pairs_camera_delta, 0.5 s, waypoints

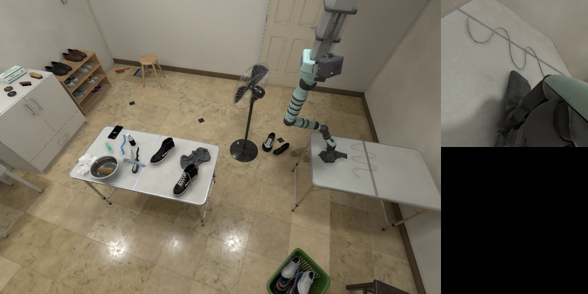R 1004 6 1912, 4 62 78, 86 37 -34, 0, tips 14 43 125, 21 57 127, 5 58 124, -12 42 57, -28 39 51. Base. Camera 1563, 1 -60 -80

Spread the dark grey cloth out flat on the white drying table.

position x=-4 y=-21 z=-19 rotation rx=+0.1 ry=-0.1 rz=+0.1 thumb thumb_x=+4 thumb_y=+20 thumb_z=-8 index index_x=-1 index_y=-14 index_z=-5 middle middle_x=+0 middle_y=-7 middle_z=-3 ring ring_x=+0 ring_y=+1 ring_z=-1 little little_x=+0 little_y=+1 little_z=-1 | base forward=+0 left=+0 turn_left=+0.0
